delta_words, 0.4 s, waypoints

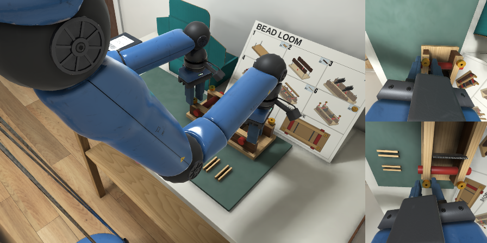R 201 638 605, 0 100 0, 52 0 86, 28. L 32 638 770, -1 100 0, 80 1 60, 28. Base. Camera 734, -1 69 72, 100 1 0

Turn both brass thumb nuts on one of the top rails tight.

R right 0 ccw 51 close 28 L down 1 ccw 51 close 28 B500500500
